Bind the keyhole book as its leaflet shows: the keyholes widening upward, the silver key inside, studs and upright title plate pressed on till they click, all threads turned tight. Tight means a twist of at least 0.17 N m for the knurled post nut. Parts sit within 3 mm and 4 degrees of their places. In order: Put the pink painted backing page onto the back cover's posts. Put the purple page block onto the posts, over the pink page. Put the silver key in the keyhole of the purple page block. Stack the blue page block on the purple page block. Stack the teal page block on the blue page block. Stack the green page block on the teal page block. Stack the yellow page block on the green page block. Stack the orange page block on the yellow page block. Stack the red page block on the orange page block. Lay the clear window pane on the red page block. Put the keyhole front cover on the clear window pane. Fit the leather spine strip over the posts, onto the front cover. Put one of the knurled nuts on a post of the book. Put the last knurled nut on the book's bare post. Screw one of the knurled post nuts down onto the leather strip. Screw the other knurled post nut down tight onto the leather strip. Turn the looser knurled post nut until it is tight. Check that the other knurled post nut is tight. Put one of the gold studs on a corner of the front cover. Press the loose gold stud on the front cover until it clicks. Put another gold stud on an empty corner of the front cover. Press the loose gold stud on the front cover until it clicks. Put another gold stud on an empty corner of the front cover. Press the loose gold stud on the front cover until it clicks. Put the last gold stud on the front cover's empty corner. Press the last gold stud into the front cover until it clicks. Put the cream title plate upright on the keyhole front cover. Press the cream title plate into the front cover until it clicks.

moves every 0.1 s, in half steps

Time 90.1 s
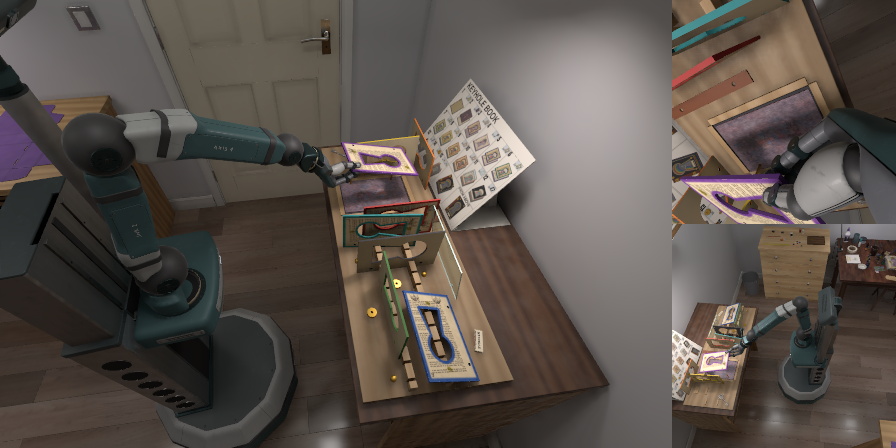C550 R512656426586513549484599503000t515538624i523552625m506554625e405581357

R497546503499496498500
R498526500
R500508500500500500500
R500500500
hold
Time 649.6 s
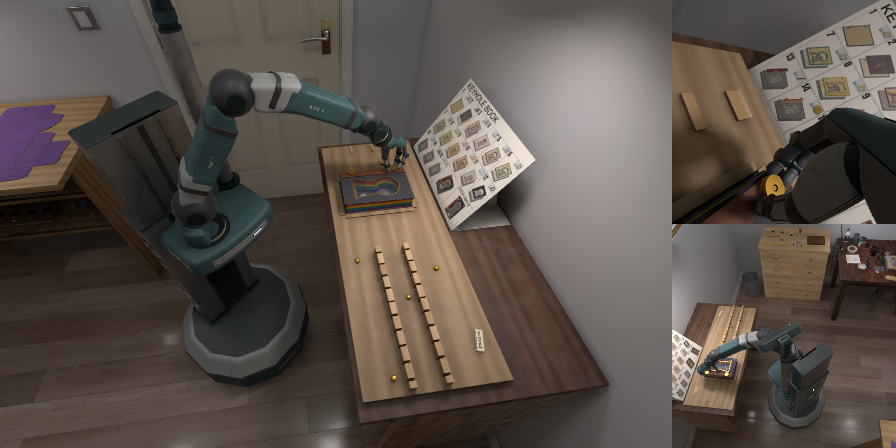C550 R545680458508599487585500553019t515527626i524561626m506562626e443593417

R502506500t500505499i499498500m500499500
Rt501514496i499495498m500497498
Rt502522494i498492497m500494497
Rt502526492i498489496m499491496
R502504500
R502504500504506501500
R502504499509514504500t504524492i498489496
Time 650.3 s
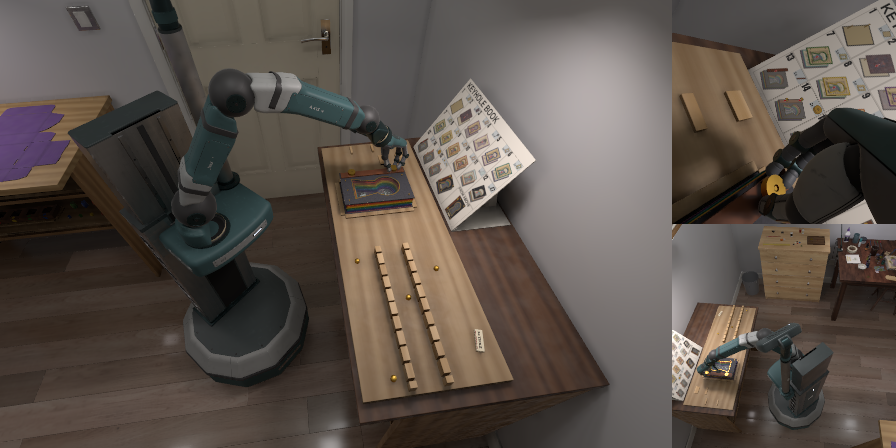C550 R545680458507599488586500552016t514529625i524560626m506561625e443593417

R504504499511516505500
R504504499511516505500
R503504497511516505500
R503504497511516505500
R502504499511518505500
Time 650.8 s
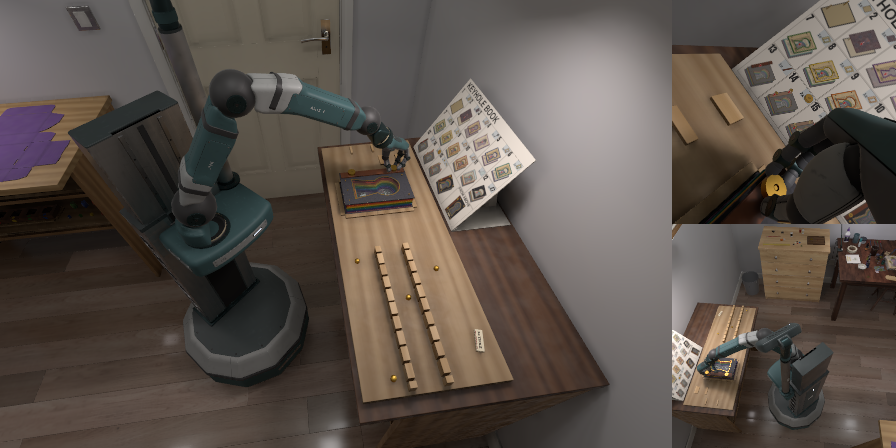C550 R545680457501600497592500538016t512530625i525560626m506561625e444593417

R502502499512518503500t508524492i497489496
R502502499512518503500
R502504499512516503500
R502504499512516503500
R503502497512518503500
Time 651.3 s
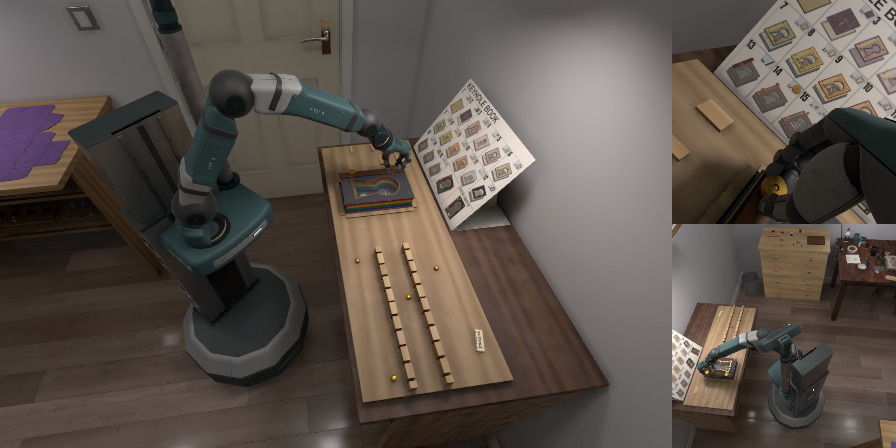C550 R546681457498600507597500524016t514529625i524560626m505560625e444593416

R503502497512518501500
R500504498512518501500
R500504498514518501500
R502504499512516501500
R500504498508510500500
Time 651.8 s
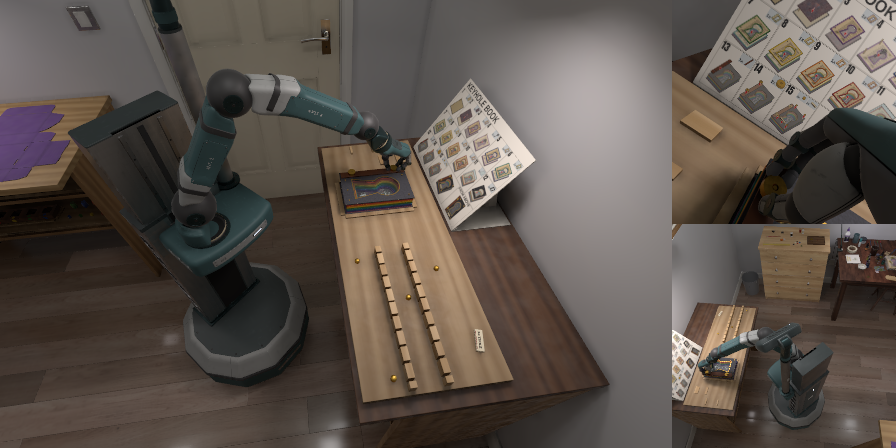C550 R546680457499598519600499509016t514529625i524560626m505560624e443592415

hold
R502504500
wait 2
Rt503513497i499494498m500497499
Rt499500500i500499500m500499500
Rt500498500i500502500m500502500
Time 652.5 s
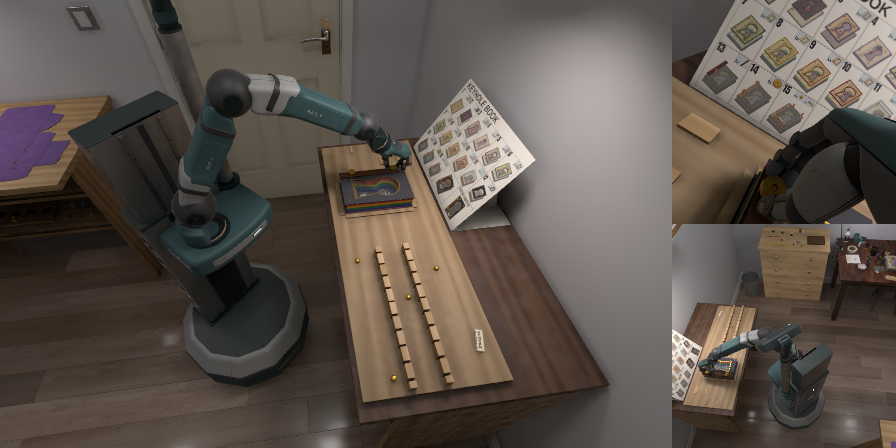C550 R546680457499598520600499507018t514528625i524561626m506560624e443592415

Rt500496500i500504500m500504500
Rt500493499i500510499m500510500
Rt501494500m500510501
Rt501495500i500505500m501508502
Rt501497500m501506502
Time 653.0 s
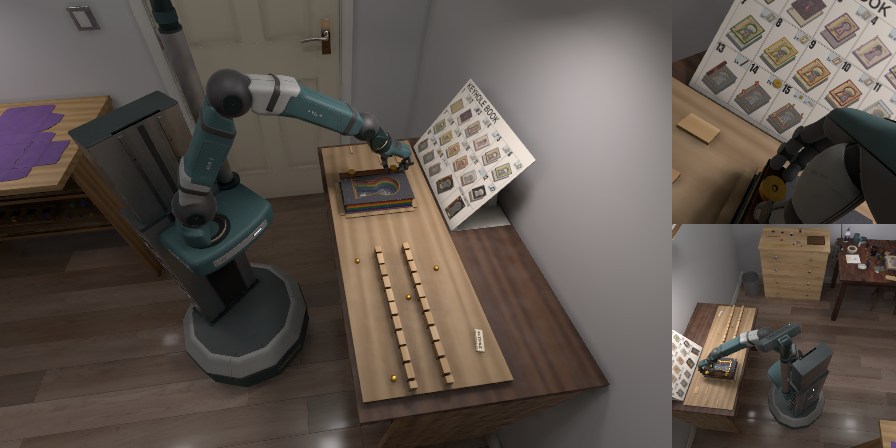C550 R546680457499598520600499507033t515522625i524571625m506569624e443592415

R500504502498496501500m501506501
R499504504492490500500t500501500i500499500m501506502
R499504504490486500500t500502500m501506502
R499502504488484499500t500503500
R501504506488482499500t500503500i500499500m500501501
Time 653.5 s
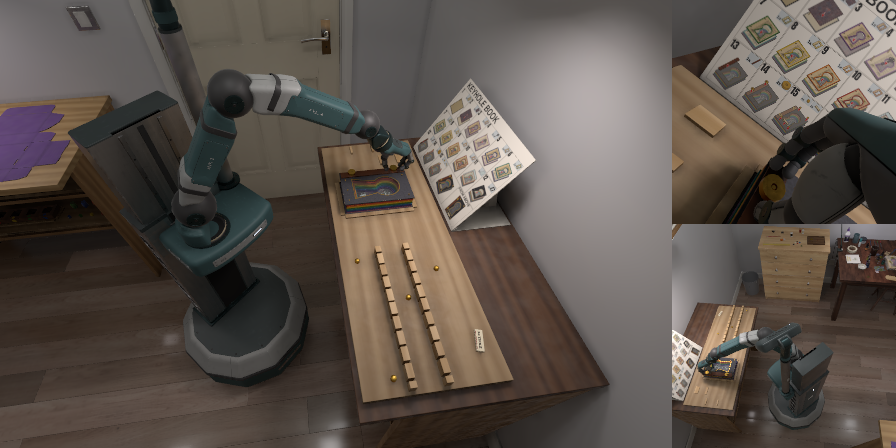C550 R546680457499599512598499518033t515523624i524570626m507572625e443592416

R501504506488482497500t500501500i499500500m500499501
R499502504488484497500i500501500m500498501
R497502503488484497500
R497502505488484497500
R497502505488482497500
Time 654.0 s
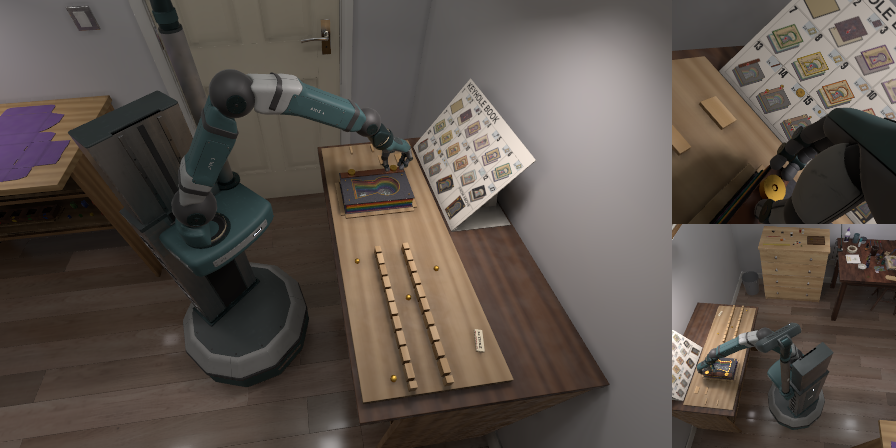C550 R546681457500600501595499532031t516524624i524570626m507569626e444593416

R499502504488482497500i500499500
R499502504488484497500t499499500
R500502502489484495500
R498502501489484493500
R498502501489484493500
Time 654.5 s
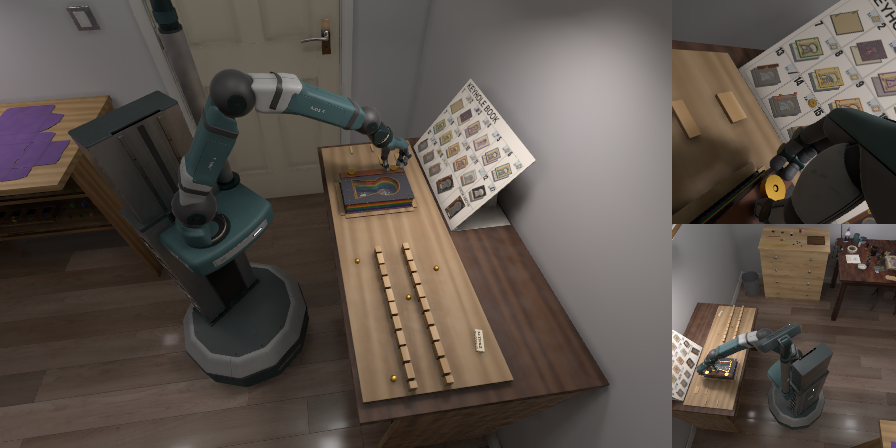C550 R546681458505600492589499546030t516525624i524570626m507570626e444593417

R500504502489484493500
R500504500491488496500t498498501
hold
R500504500498498500500
Rt498498500
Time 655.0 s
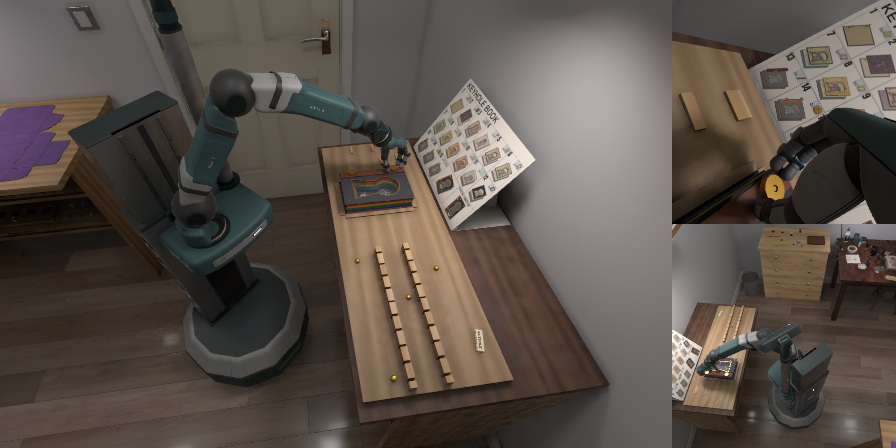C550 R546680458508599487585500553030t515525625i524569626m507570626e444593417

Rt499505500i500494500m500494500
R500504500
Rt500506500i500494500m500494500
Rt500506500i500494500m500494500
Rt500507500i500494500m500494500
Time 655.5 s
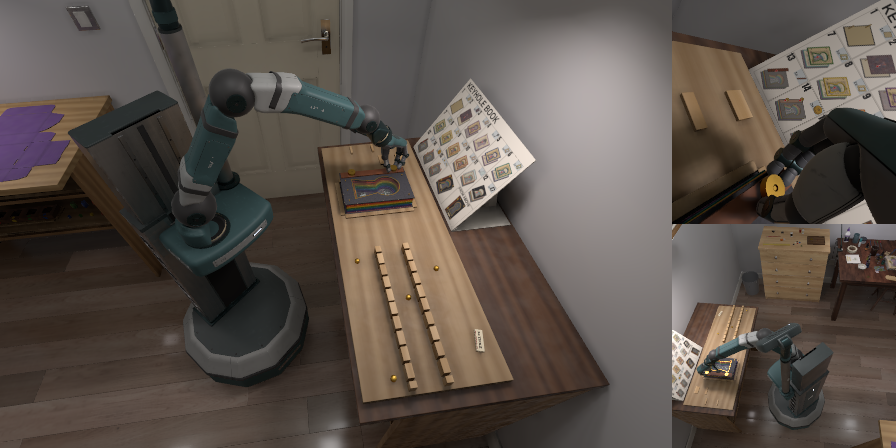C550 R545680458508599487585500553019t515528625i524561626m507562626e444593417

Rt500502499i500494499m500499499
Rt501508498i499497499m499496498
Rt502516495i498495497m499492496
R500504500t502524492i498491496m499489495
Rt503525492i498490496
R502504500504504499500t503523492m500489495
R502502499508510502500
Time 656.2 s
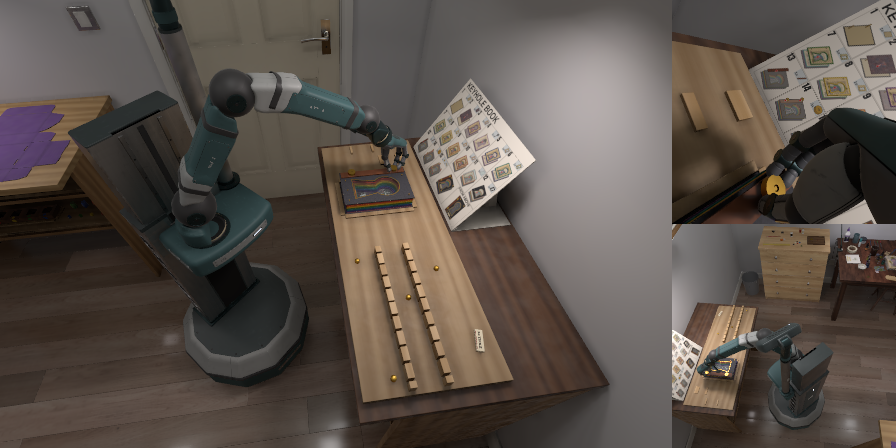C550 R545680458508599488585500552016t514529625i524559625m506561625e443593417

R502504499509514504500
R502502499511516505500
R503502497511518505500
R503502497511518505500
R502502499511518505500
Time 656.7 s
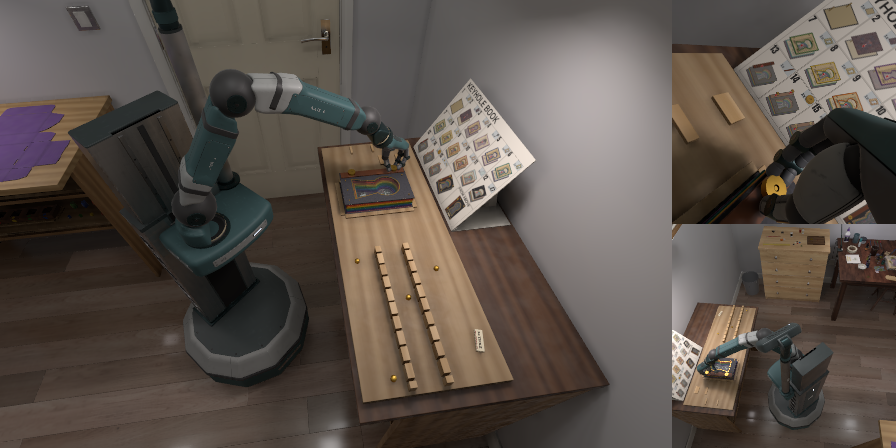C550 R546681458502600496592500540016t513530624i524559625m507561625e444593417

R503502497512518503500
R503502497512518503500
R503502497512516503500
R503502497512516503500
R501502496512518503500
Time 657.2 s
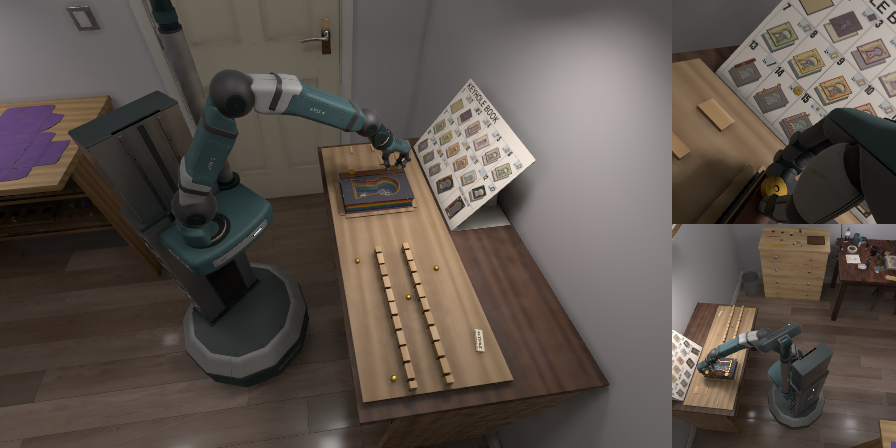C550 R546681457499600506597499526016t513529624i524559625m507561625e444593416

R501502496514518503500
R501502496514518503500t506523493
R501504496512518503500
R501504496512518501500
R499504498510514500500
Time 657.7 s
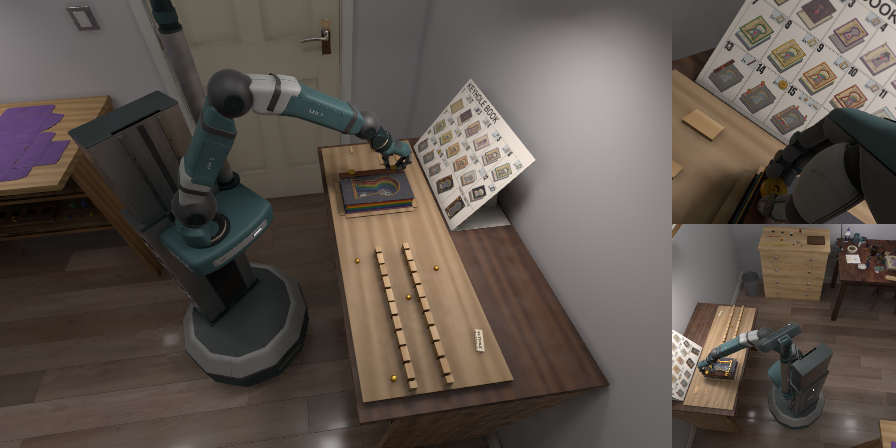C550 R546680457499598518599499510016t514529625i524558625m507561624e443592415

R500504498506508501500
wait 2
Rt503518495i499494498m499492498
Rt501506498i500498499m499497499
Rt500499500i500501500m500501500
Rt500497500i500503500m500503500
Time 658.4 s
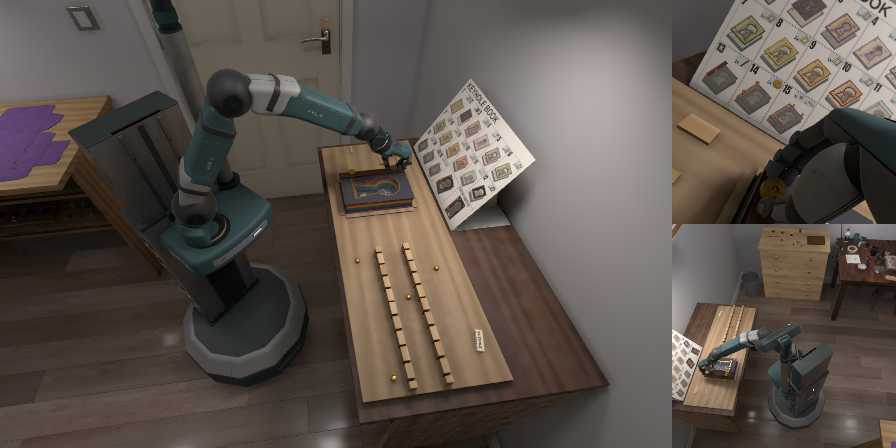C550 R546680457499598520600499507019t514527625i524560625m507561624e443592415

Rt500496500i500505500m501505500
Rt501494500i500510500m500509501
Rm499510501
Rm499509502
R500504500500498500500
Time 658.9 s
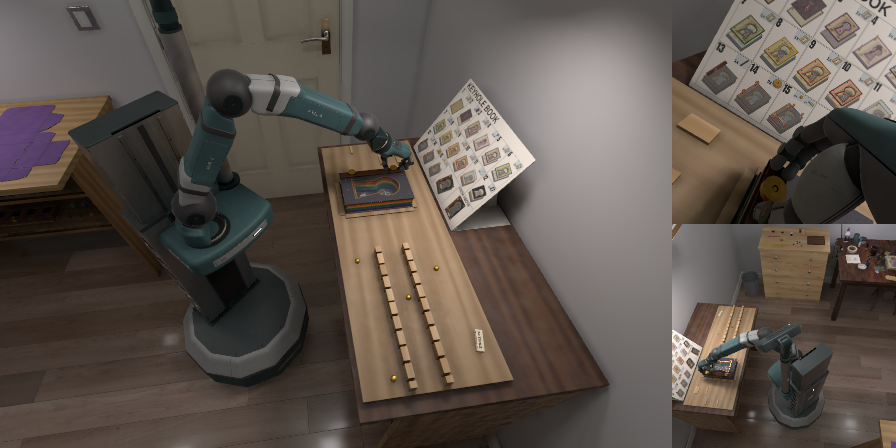C550 R546680457499598520600499507033t515522625i524570625m507570624e443592415

R500504502494494501500m499506502
R500504502490488500500t500501500
R499504504488484499500t500502500
R499504504488484499500
R501502504488484499500t500505499m501501501
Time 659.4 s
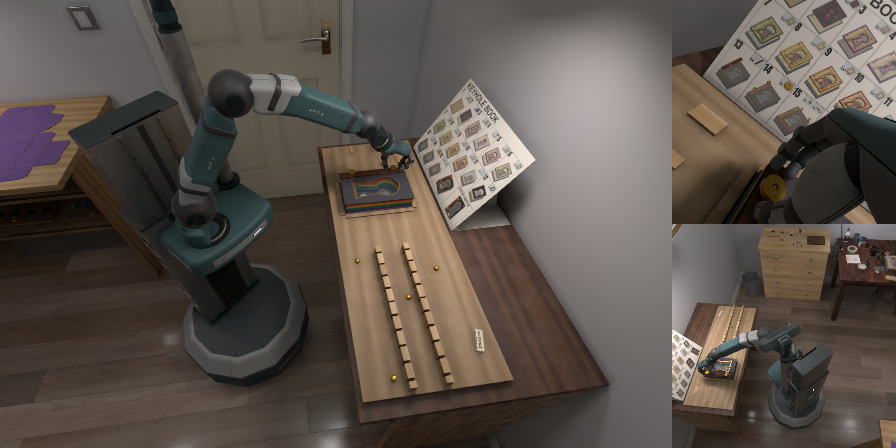C550 R546681457498599511598499519033t516523625i524570625m506571625e443593416

R501502504488484497500t500510498i499497500m501497500
R499502504488484497500t501515496i499494499m500493498
R499502504488484497500t499497500i500500501m500499500
R501500504488484497500t499495501m500502501
R501500504489484495500t499493502i501503501
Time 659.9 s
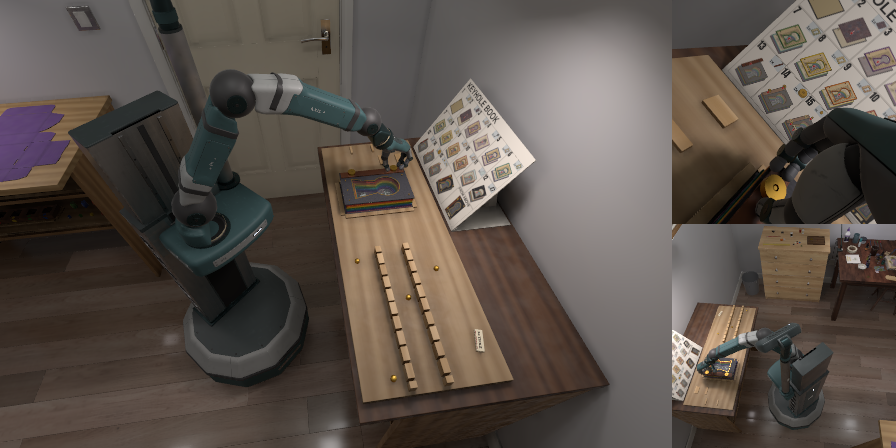C550 R546681457500600500594500534029t515525624i523568626m506570625e444593416

R499502504489484495500m500501501
R497502503489484495500i500501500
R498504501489484495500t499497500
R498504501489484495500t498497500
R498504501489484493500
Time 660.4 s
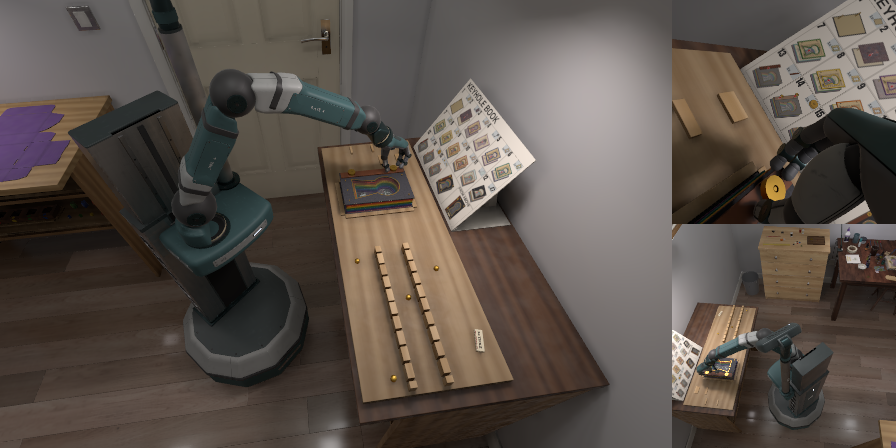C550 R546680458505599491588500548032t516523625i524570626m506570626e444593417

R500504502491484494500
R500504500493490496500t498498500
Rt498498500
hold
Rt499504500i500494500m500494500
Rt500505500
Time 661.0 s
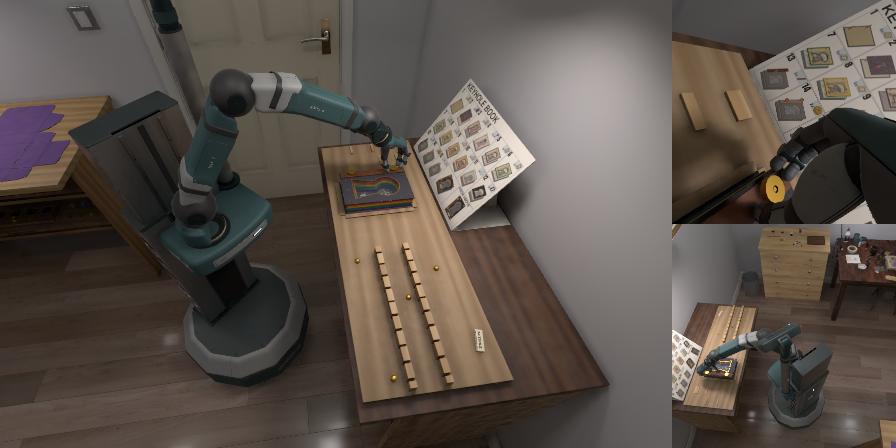C550 R546680458508599487585500553031t515522625i524568626m506569626e444593417

Rt500506500i500494500m500494500
Rt500506500i500493500m500494500
Rt501506500i500494500m500494500
Rt501507500i500493500m500494500
R500504500t501506499i499496499m500498499
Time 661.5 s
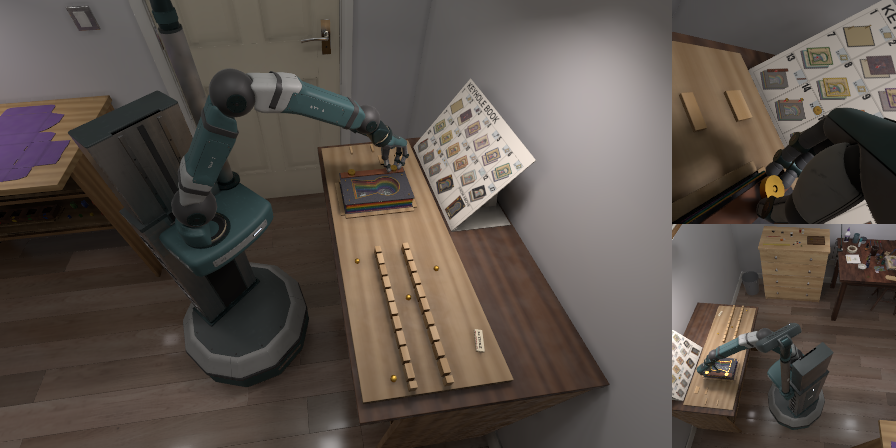C550 R546680458508599487585500553019t514527625i524560627m506560626e444593417

Rt502514496i499493497m500495497
Rt503522493i498490496m500492495
Rt503523492i498488495m500490495
R500504500502502500500t503523492i497487495m499489495
R500502500506508501500
R502502499509512504500
